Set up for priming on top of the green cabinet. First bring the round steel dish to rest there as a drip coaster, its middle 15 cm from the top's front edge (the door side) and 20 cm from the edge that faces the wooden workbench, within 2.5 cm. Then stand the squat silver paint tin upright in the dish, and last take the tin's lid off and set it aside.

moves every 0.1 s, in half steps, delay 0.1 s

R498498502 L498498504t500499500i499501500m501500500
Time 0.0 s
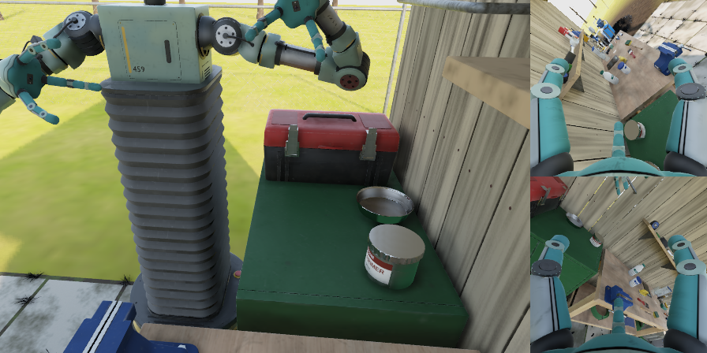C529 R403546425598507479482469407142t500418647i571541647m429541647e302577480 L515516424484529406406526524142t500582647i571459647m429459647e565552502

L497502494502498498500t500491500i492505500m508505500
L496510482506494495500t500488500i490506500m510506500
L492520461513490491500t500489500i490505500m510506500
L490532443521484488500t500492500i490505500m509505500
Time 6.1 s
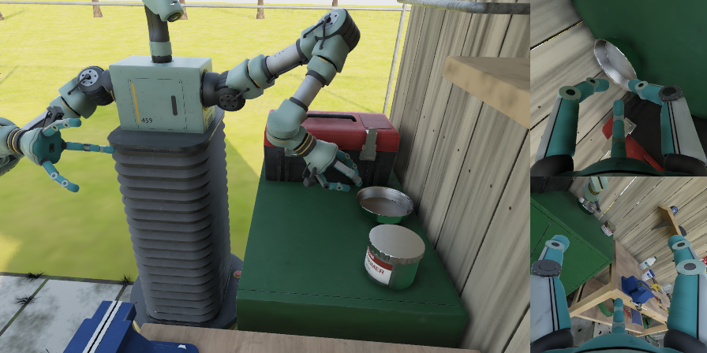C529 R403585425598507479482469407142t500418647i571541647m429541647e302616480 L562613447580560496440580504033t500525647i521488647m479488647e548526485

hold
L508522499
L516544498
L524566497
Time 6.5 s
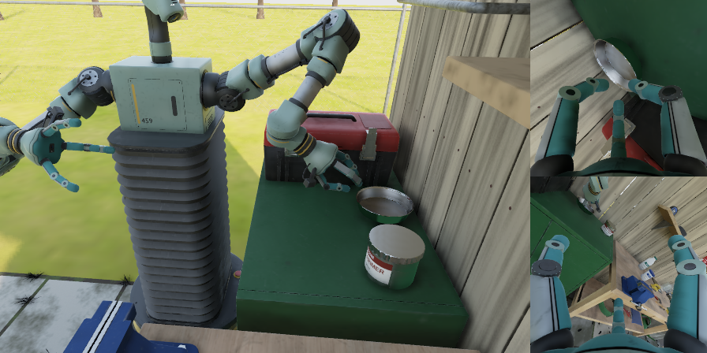C529 R403585425598507479482469407142t500418647i571541647m429541647e302616480 L562613447580560496440580504033t500525647i521488647m479488647e548526485

L526574497e512552462
L524568497e506538463
L518554500e501532468
L510532501498502500500e500520480
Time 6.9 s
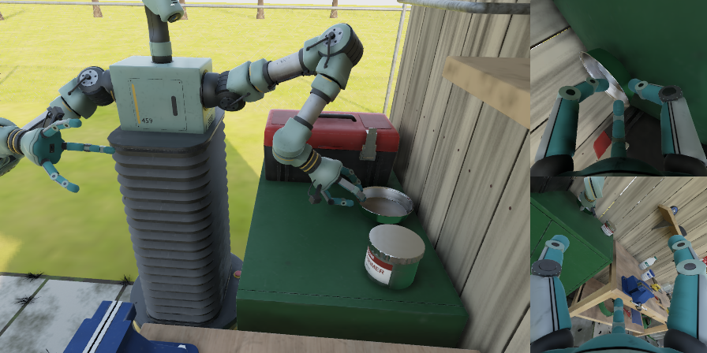C529 R403585425598507479482469407142t500418647i571541647m429541647e302616480 L566625446580560496440580504033t500525647i521488647m479488647e550534480

hold
L500504504
hold
R498498502
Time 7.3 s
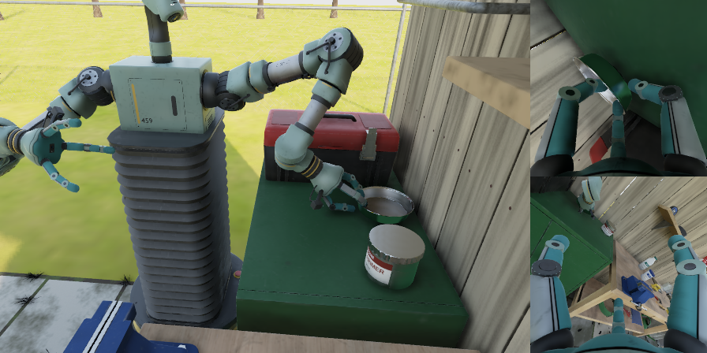C529 R403585425598507479482469407142t500418647i571541647m429541647e302616480 L567628446580560495440580503034t500525647i521487647m479486647e550536478

hold
Lt500495500i496504500m504504500
hold
Lt500495500i495504500m505505500
Lt500495500i495505499m505505499
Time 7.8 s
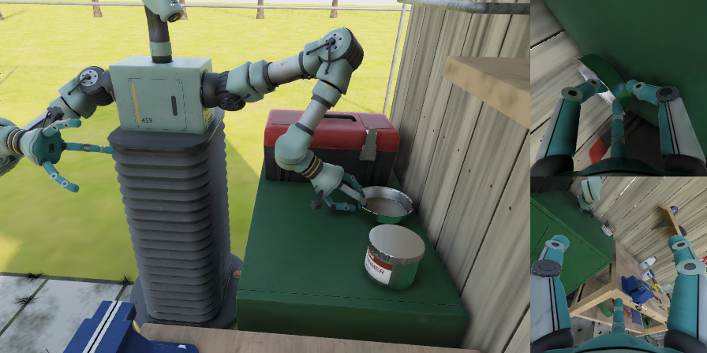C529 R403585425598507479482469407142t500418647i571541647m429541647e302616480 L567629446580560495440580503029t500521647i519487647m481487647e551536478

Lt500495500i495505499m506505499
Lt500495500i495505499m506505499
Lt500495500i495504500
Lt500495500i495504500m505504500
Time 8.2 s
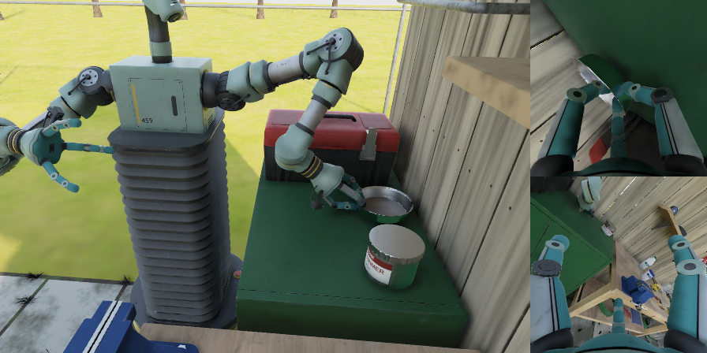C529 R403585425598507479482469407142t500418647i571541647m429541647e302616480 L567629446580560495440580503016t500515647i514491647m487491647e551536478

Lt500500499i495504499m505504499
Lt500500499i494505499m505505499
Li494505499m506506499
Li494505499m505505499
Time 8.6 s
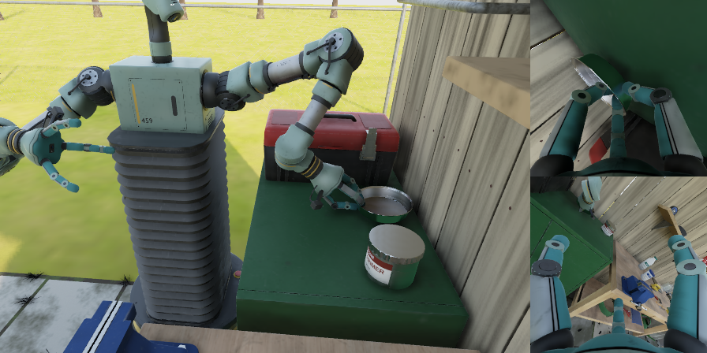C529 R403585425598507479482469407142t500418647i571541647m429541647e302616480 L567629446580560495440580503010t500515647i510493648m491493647e551536478

Li494505499m505505499
Lt500494497i492506494m507506494
L498486502
L498464502t500492497i492506494m508506495
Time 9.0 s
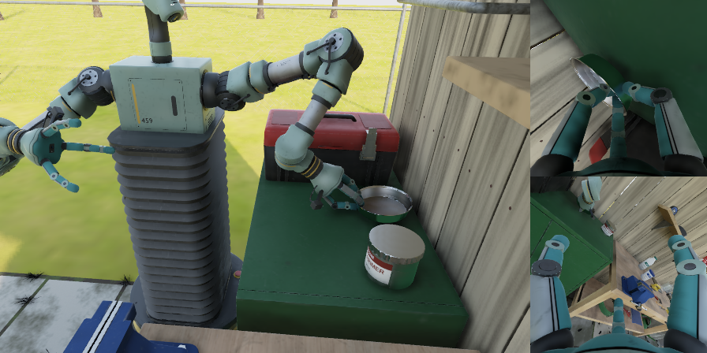C529 R403585425598507479482469407142t500418647i571541647m429541647e302616480 L567629446580560495440580503004t500515647i506496647m494496647e551536478

L488442497500502500500m507505496
L469424489500506502500
L439428478500512504500
L410448465501518506500
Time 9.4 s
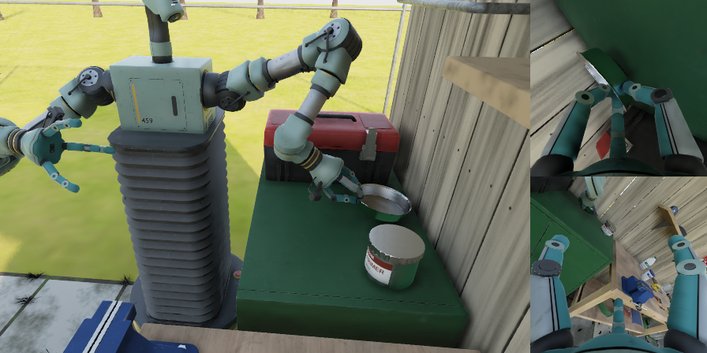C529 R403585425598507479482469407142t500418647i571541647m429541647e302616480 L566622446579561494439579504006t500516647i506495647m494495647e549531481

L387472458503522508500
L376488453503524508500e450490427
L372492449503526508500
L372494451501526510500
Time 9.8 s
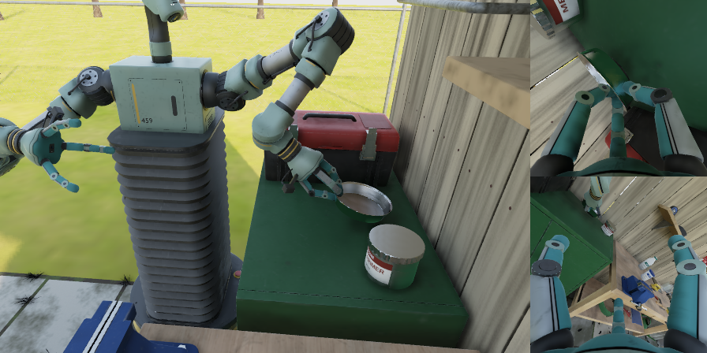C529 R403585425598507479482469407142t500418647i571541647m429541647e302616480 L548616438575565486436576513005t500516647i506495647m494495647e542525475

L372494451501526510500
L372494451501526510500e436498430
L378502453503526510500e446516431
L389516458503524510500e453530433
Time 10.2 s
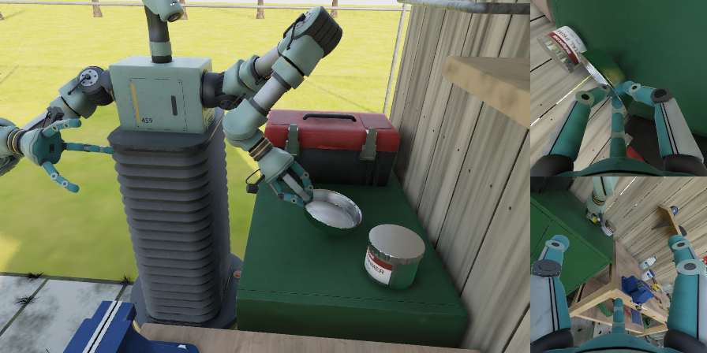C529 R403585425598507479482469407142t500418647i571541647m429541647e302616480 L527616430568569476435572523005t500516647i506495647m494495647e533524464

L414534467501518508500e459540434
L448550481e468548441
L477554492
L494548501
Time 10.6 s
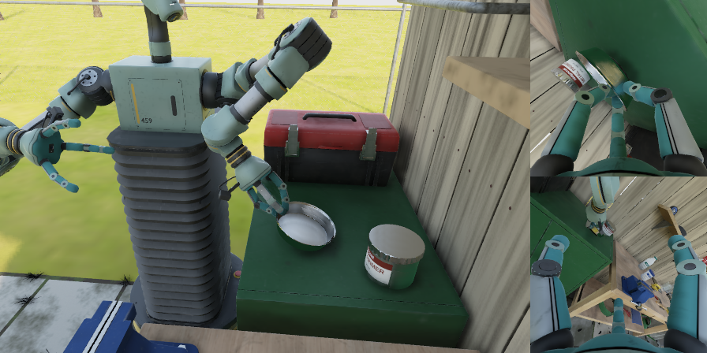C529 R403585425598507479482469407142t500418647i571541647m429541647e302616480 L514621425563572471435569530005t500516647i506495647m494495647e526529454

L500534502
hold
hold
hold
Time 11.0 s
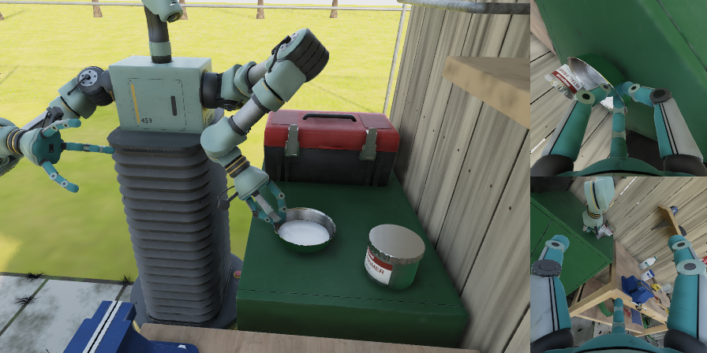C529 R403585425598507479482469407142t500418647i571541647m429541647e302616480 L513628424563572470435569530003t500515647i506497646m494497646e524534449

hold
Lt500499499i498501499m501501499
L498496502t500524505i523487506m476487506
L498492502t500547504i551470504m448470504
L496488504t500557500i558466499m443468500
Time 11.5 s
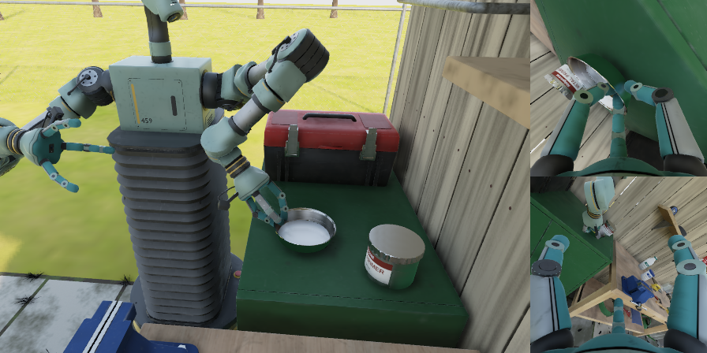C529 R403585425598507479482469407142t500418647i571541647m429541647e302616480 L513628424563572470435569530010t500519648i509495648m491494647e524534449

L494480505t500543495m458475495
L491478509t500546492m479488494
L485464510t500548488
L481446512500498504500t500546486
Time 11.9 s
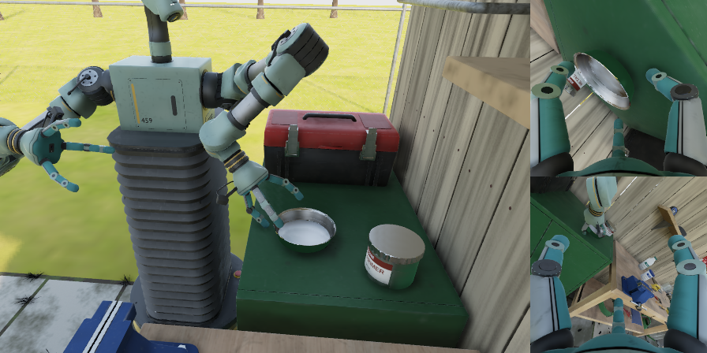C529 R403585425598507479482469407142t500418647i571541647m429541647e302616480 L512623425563572470435570530123t500557650i566462648m435462648e524532451

L473416515495494511500t500538485
L476394517490488519500e534444573
L508390503487484526500t500492504e573460603
L551408487485482532500t500482510
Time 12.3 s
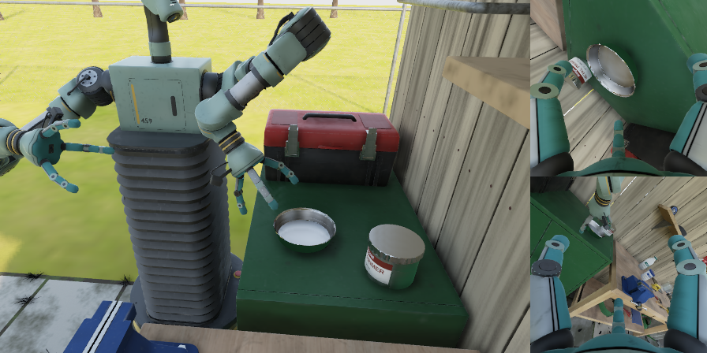C529 R403585425598507479482469407142t500418647i571541647m429541647e302616480 L508611426559575470429566526142t500599636i567461647m433461647e525524457

L595442468485482532500t500482510
L622470455485484530500
L635490449487486526500t500495502e605576595
L639496447486486524500e589586583
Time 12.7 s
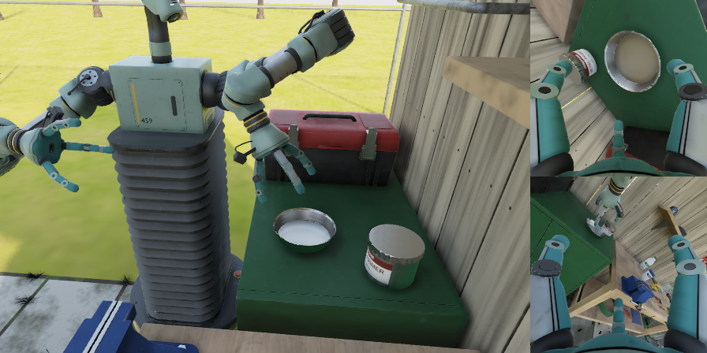C529 R403585425598507479482469407142t500418647i571541647m429541647e302616480 L522602421548582469417554514140t500579646i567461647m433461647e543525477

L639498447486486524500t500499500
L637498447486486524500
L637500447487486526500
L635500443487484526500
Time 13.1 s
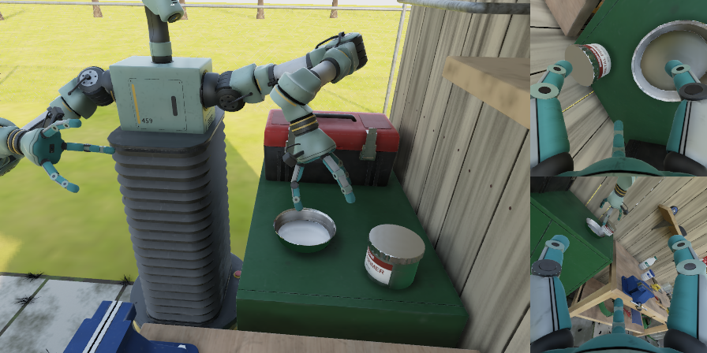C529 R403585425598507479482469407142t500418647i571541647m429541647e302616480 L541602413539586467410543505139t500578647i567461647m433461647e557539490

L626506434486484524500
L611512426486486524500
L585516429488488519500
L560514439490490515500
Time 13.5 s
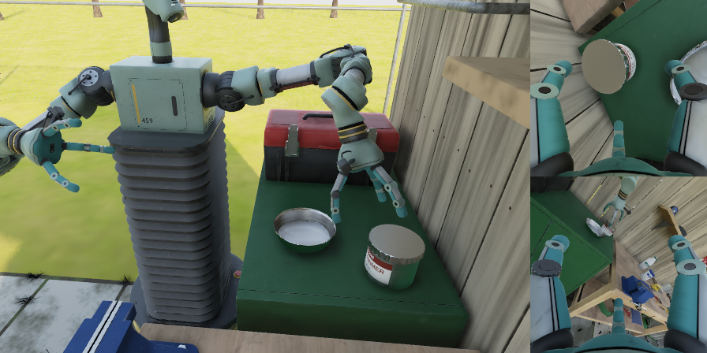C529 R403585425598507479482469407142t500418647i571541647m429541647e302616480 L563604400528589464404528494139t500578647i567461647m433461647e560547491

L532508462
hold
hold
hold
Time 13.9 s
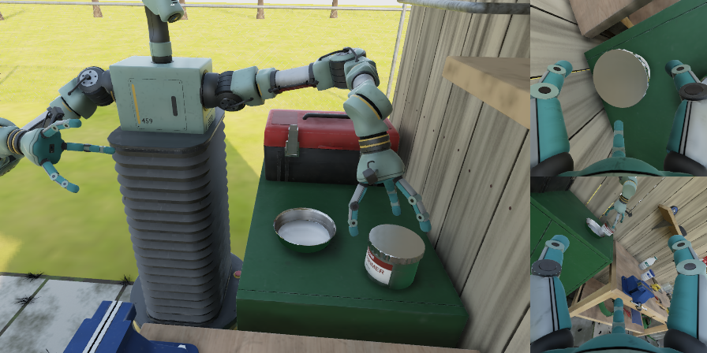C529 R403585425598507479482469407142t500418647i571541647m429541647e302616480 L569606394525589462403523490139t500578647i567461647m433461647e559548487

L498496502
hold
hold
Le491480493
Le487468491
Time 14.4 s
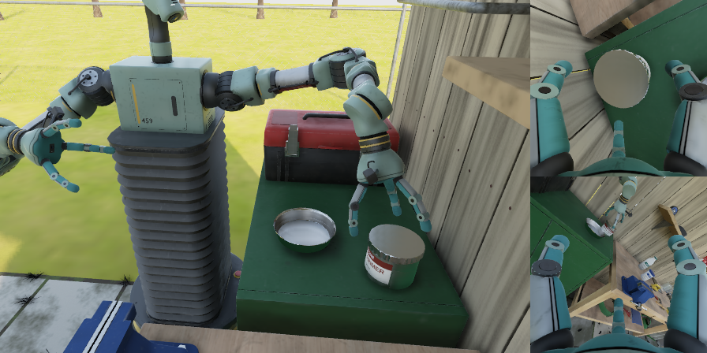C529 R403585425598507479482469407142t500418647i571541647m429541647e302616480 L569606393525589462403523489139t500578647i567461647m433461647e559548487

Le479450490
Le474446487
Le470442485
Le468442483
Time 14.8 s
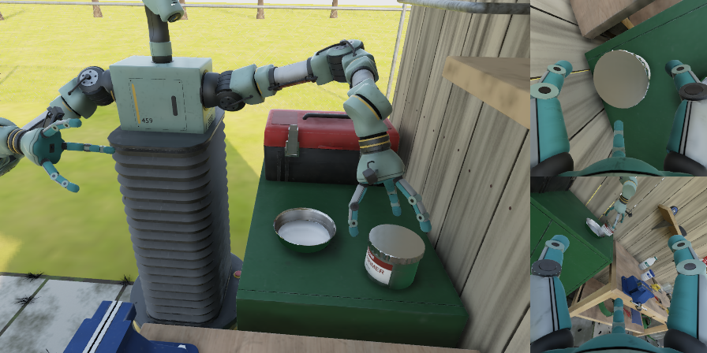C529 R403585425598507479482469407142t500418647i571541647m429541647e302616480 L569606393525589462403523490139t500578647i567461647m433461647e557542486

Le466444480
Le468452481
hold
hold
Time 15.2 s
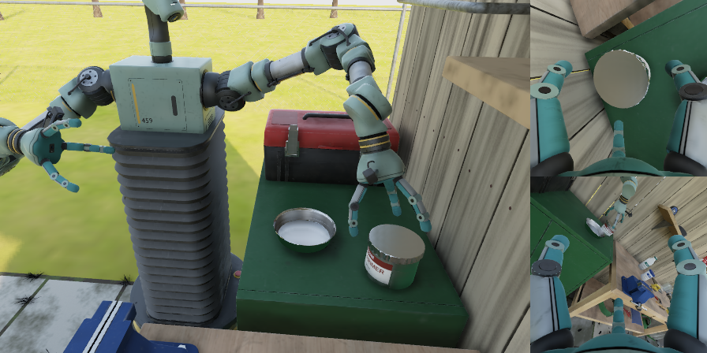C529 R403585425598507479482469407142t500418647i571541647m429541647e302616480 L569606393525589462403523490139t500578647i567461647m433461647e552533484

hold
hold
L500500502
L504518498
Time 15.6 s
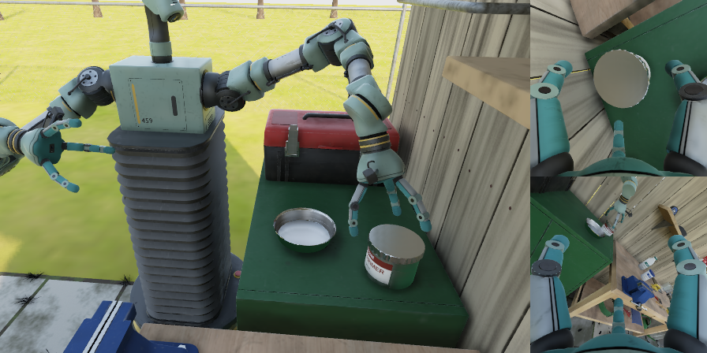C529 R403585425598507479482469407142t500418647i571541647m429541647e302616480 L569606394525589462403523489139t500578647i567461647m433461647e551531483

L507540491
L512562485
L514574482
L512570485
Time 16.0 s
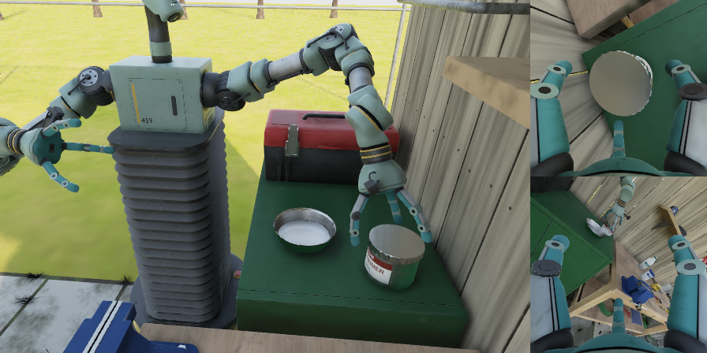C529 R403585425598507479482469407142t500418647i571541647m429541647e302616480 L570611392525589462403523490139t500578647i567461647m433461647e551534481

L509556489
L506532495
L502514498
hold
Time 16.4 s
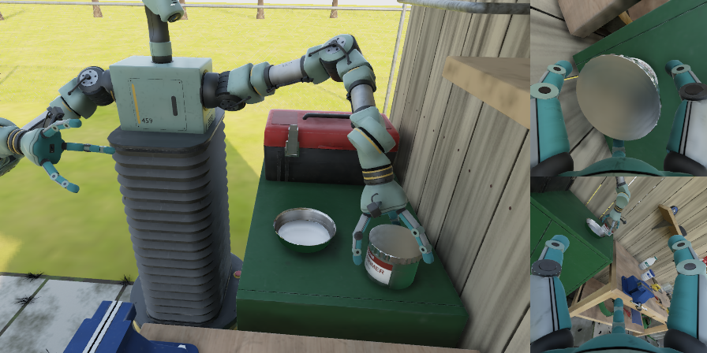C529 R403585425598507479482469407142t500418647i571541647m429541647e302616480 L573622389525589462403523489139t500578647i567461647m433461647e551539476

hold
hold
R502498502504500498500t500503500i498499500m502499500 Lt500496500i497502500m503502500
R504500502510500497500t500510503i487493504m513493504 Lt500488500i490506500m510506500
R512502499519498494500t500502500i498499500m502499500 Lm510506500
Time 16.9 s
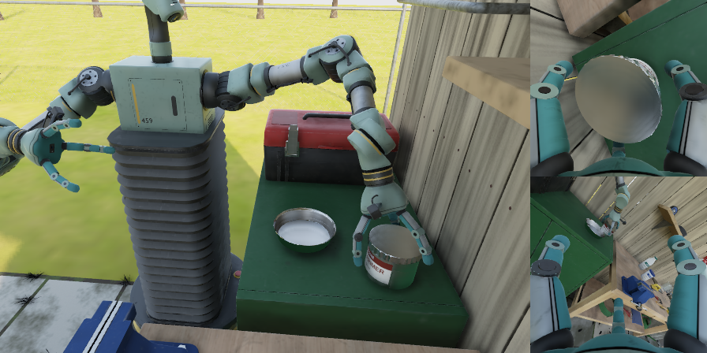C529 R403585425598507479482470406142t500420647i569540647m431540647e302616480 L573622389525589462403523489135t500575647i565462647m435462647e551540476

R518506496529498493500t500511503i485491504m515491504 Lt500491500i491506500m510505500
R524508495539496490500t500497498i504502498m496502498 Lt500495500i491505500m510505500
R530510495545496487500i505503498m495503498 Lt500496500i501500500m510506500
R534512494549496487500t500493498 Lt500495500m499500500
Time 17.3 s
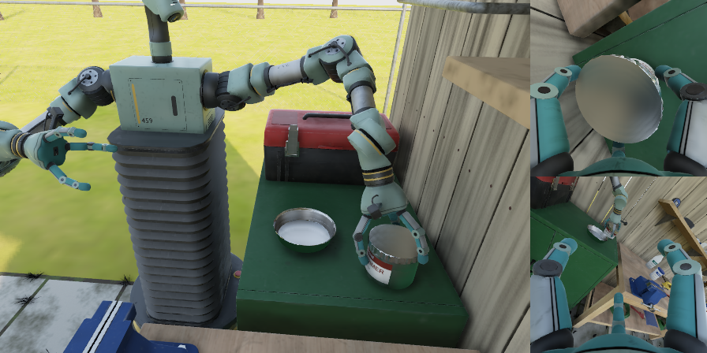C529 R406587424598506482483486402128t500426648i562536649m438536649e303616478 L573622389525589462403523490110t500563647i555468647m446469647e551540476

R536514494549496487500 Lt500497500i499500500m500501500
R538514494549496489500 Lt500489501i477513500m521512499
R540514494549496489500 L498492504t500472498i457525492m542525490
R544516493551496488500 L498476504500494502500t500458493i445532482m555532479
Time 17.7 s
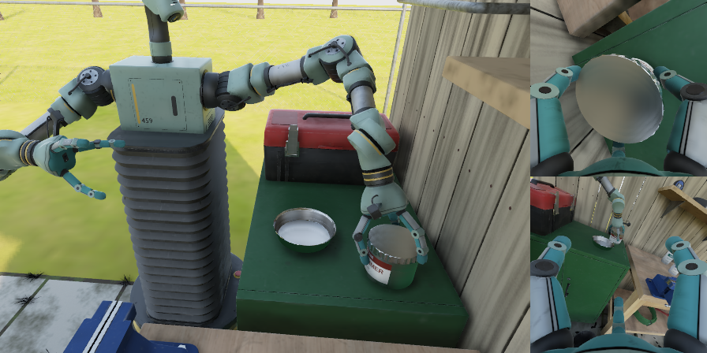C529 R412589423599503485485511402141t500421647i568539647m432539647e307617475 L573622389525589462403523490108t500561647i555468647m447469647e551540476

R548518493551496488500 L496454504502488504500i450528483m553531480
R552518494549496489500 L492428503503478506500t500456492i454525485
R554518496549498489500 L479406508505470506500
R558520498549498491500 L454408525507464507500m552531480
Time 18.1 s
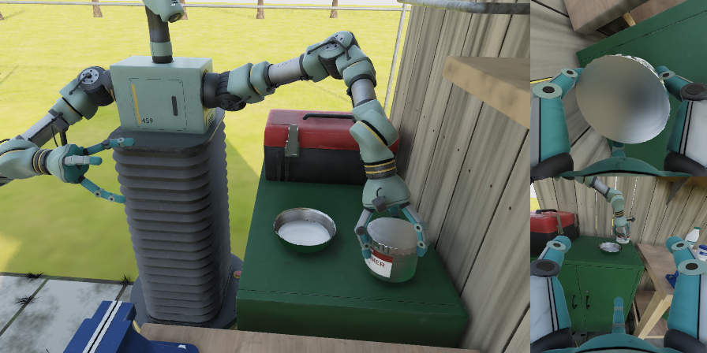C529 R421592421599500488489542410142t500421647i568539647m432539647e311618471 L573616389525590465404521483101t500562647i548473647m450471646e550537476

R562524499549498491500 L428426540507462507500
R570524499549496491500 L407456556507462507500i454526485m551533480
R578526498549498491500 L394482564507464507500
R586528499551498490500 L389496568507466507500
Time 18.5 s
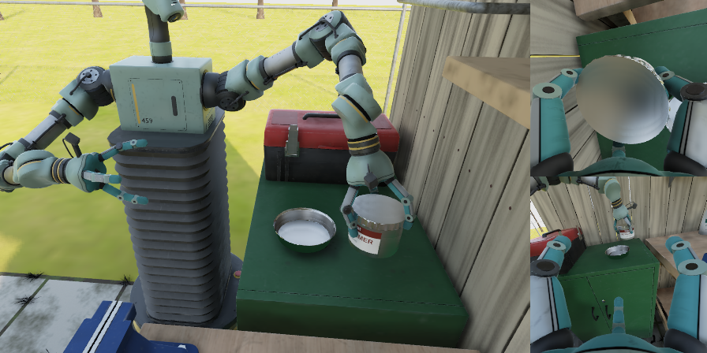C529 R431596420599498489494566425142t500421647i568539647m432539647e317619466 L562606396528592474408518464100t500562647i548473647m450471646e545526477

R595530500551498490500 L387502568507468507500
R603530505551500490500 L385504571505468508500i455526485m551534480e474466501
R611530506549500491500 L387504568505470508500e486484501
R620530509549502491500 L396502563505472508500e492492499
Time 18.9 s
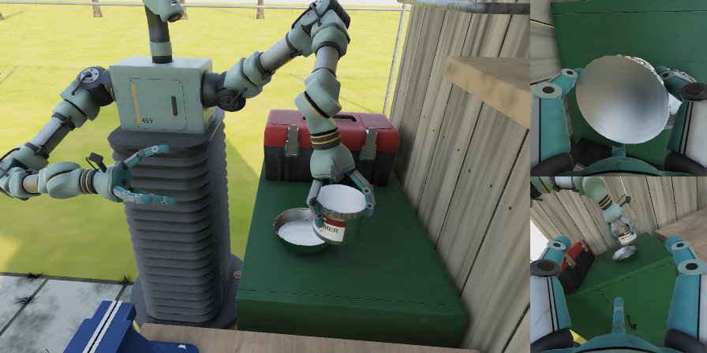C529 R447601420599495489499585447142t500421647i568539647m432539647e327620460 L544607407528594482416516449100t500562647i548473647m450471646e539518478

R626530511549502491500 L409502556505476508500
R632528514551502490500 L432500541505482506500m550535480
R633526518550502493500 L453498529502486504500e495502490
R627522519548502493500 L472496517
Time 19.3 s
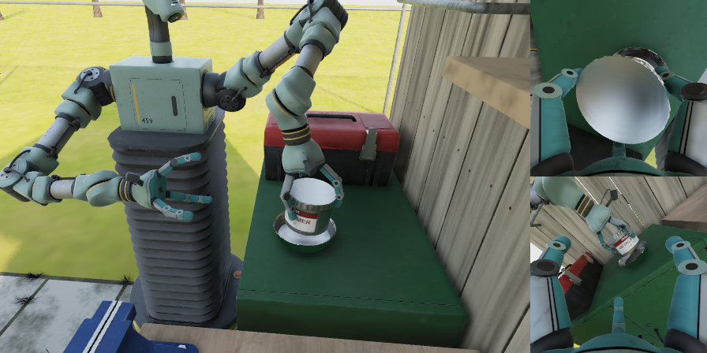C529 R467606421599492487504596472142t500421647i568539647m432539647e340618451 L531608415527596488422515439101t500562647i548473647m449472646e538516479

R613518518542504496500
R588512515534504496500 L494494505500500502500i457527486
R560506512524502497500
R531502509514502499500
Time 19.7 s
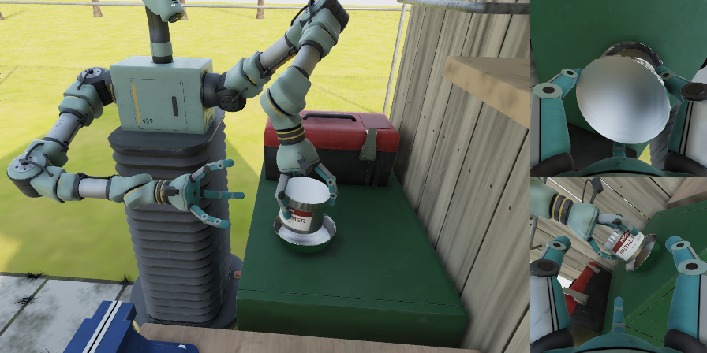C529 R484609423598492484507600493142t500421647i568539647m432539647e356608442 L528609416527596489424514437101t500562647i548473647m449472646e538517479

hold
Lt499457493i458526487m551536479
hold
hold
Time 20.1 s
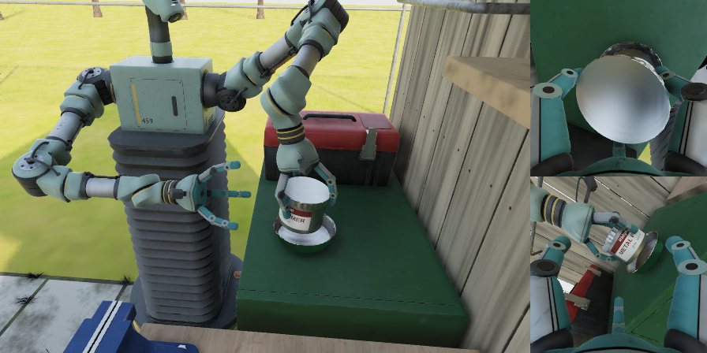C529 R488610423598493483507600499142t500421647i568539647m432539647e361606441 L528608416526596489423514437101t500562647i548473647m449472646e538517479

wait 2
Lt499457493i459525488
R497492506
hold
Li460525488m551537478
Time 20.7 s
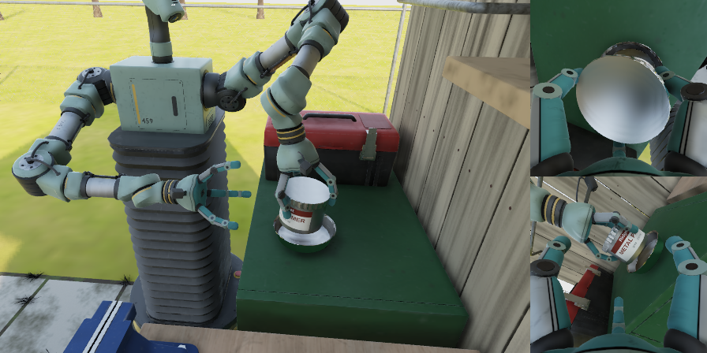C529 R488610423598493483507600499142t500421647i568539647m432539647e361606441 L528609416526596489423514437101t500562647i548473647m449472646e538517479

hold
hold
L499504506497500492500
L497514508493500487500t499457493i461525489m551538478e500510484
L497534510490500485500e508524477
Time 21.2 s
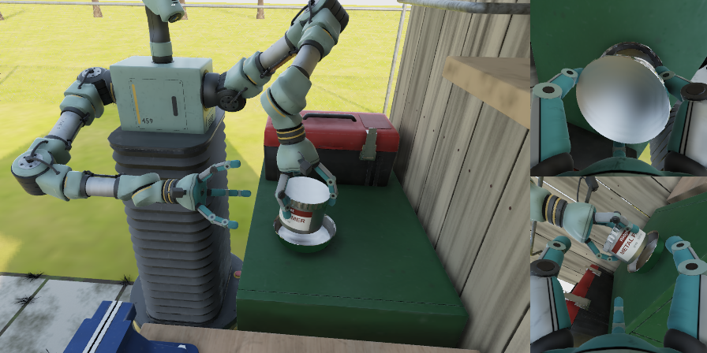C529 R488610423598493483507600499142t500421647i568539647m432539647e361605441 L529609416527596489424514437101t500562647i548473647m449472646e538517479

L495546507491500489500e511534473
L497546506t499458493i462524489
L496538504
hold
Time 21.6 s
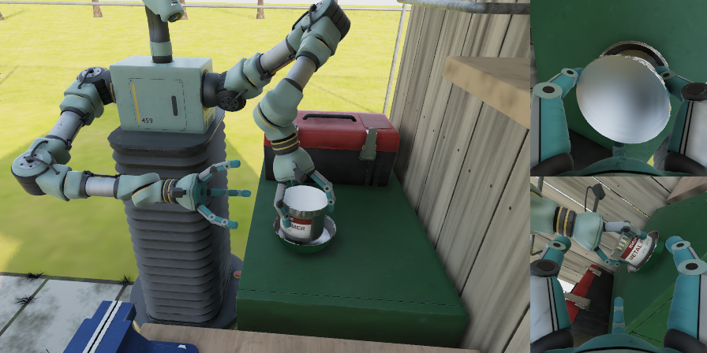C529 R488609423598493483507600499142t500421647i568539647m432539647e361605441 L529614417533593485425517436101t500562647i548474647m449472646e539520476

L496506502t499456493i463523490m550538477
hold
L498496504
Lt499457494i463523491m550538478
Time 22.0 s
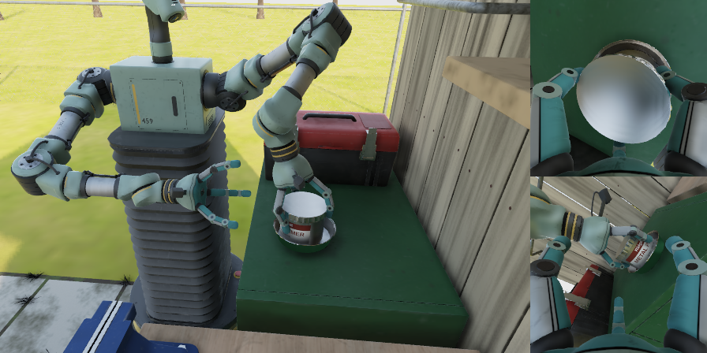C529 R488609423598493483507600499142t500421647i568539647m432539647e361605441 L528619417534593484425517436101t500563646i548474647m450473646e539522474

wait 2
Lt499456493i464522491m550539477
Re501514506
Re501526510 Lt499457493i465522491m549539477
Re500534514
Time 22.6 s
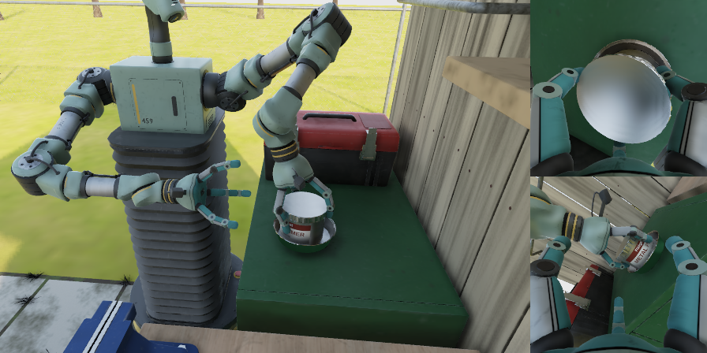C529 R488609423598493483507600499142t500421647i568539647m432539647e361605441 L529619417534593485425517436101t500563646i548474647m449473646e540522474

Re502536516
Re501532514 Lt499456493i466521492m550539477
L498496502t499477500i482511499m529520495
L498496502500498500500t500499500i500500501m501500500
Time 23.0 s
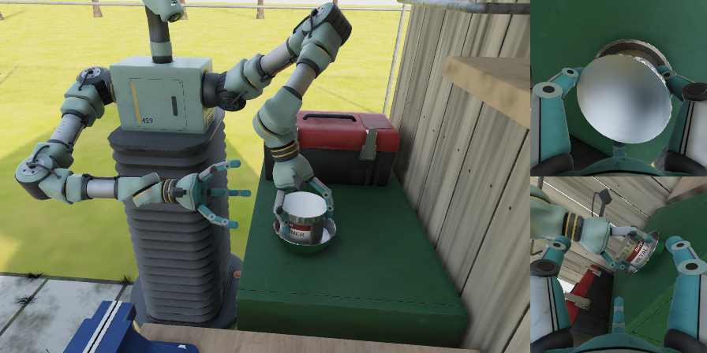C529 R488609424598493483507600499142t500421647i568539647m432539647e360610442 L529619417534593485425517436101t500564646i548474647m449473646e540522474

Lt500502500i501499500m499499500
L498496502500500500500t500503500i502499500m498499500
Lt500503500i503498500m497499500
L498494502t500505500i508495500m494497500
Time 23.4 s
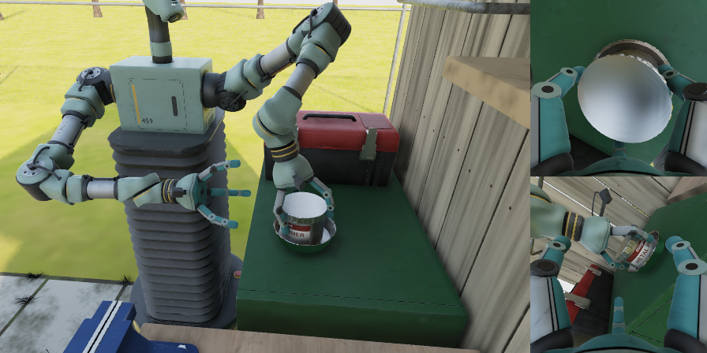C529 R488609424598493483507600499142t500421647i568539647m432539647e360611443 L529619417534593485425517436107t500567646i551473647m447471647e539522474

L498492502500500502500t500511500i514490500m487491500
L496488502503496506500t500511500i515490499m487491500
R506496501 L496480502505492513500t500507500
R522498500 L498472500509488523500t500501500i504496499m497497500
